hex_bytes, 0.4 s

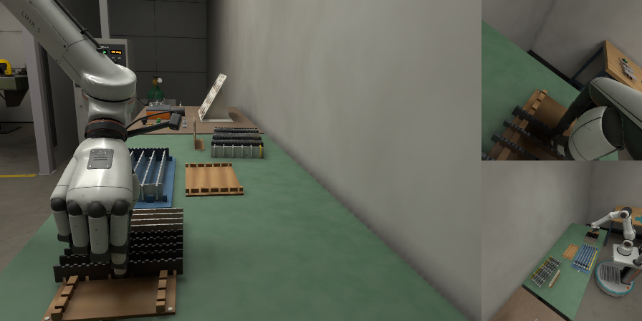R -183 308 503, 1 100 0, 15 0 -99, 0, tips 22 56 175, 23 76 178, 9 61 101, -14 57 90, -30 57 81. Base. Camera 344, 1 26 96, 100 -2 0

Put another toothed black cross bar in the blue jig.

8007F76F3800800800FF38008008008008008008018027B680280C7BC7FA80C7CC800800800
